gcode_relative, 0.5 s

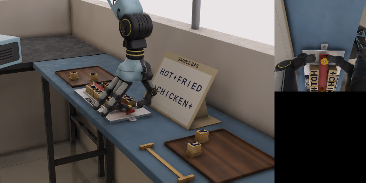R 400 -389 35, -2 1 -100, -84 54 3, 32, tips 0 -25 157, 30 122 159, 0 30 161, -30 125 157. Camera -700 -1039 535, 82 47 -33, 50 -86 0

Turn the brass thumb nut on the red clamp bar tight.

G91 G1 X-13.1 Y37.2 Z-0.1 A0.0 B0.0 C0.1 S25.8
M100 (thumb) 0.0 -2.2 0.8
M100 (middle) 0.0 -3.3 -0.8
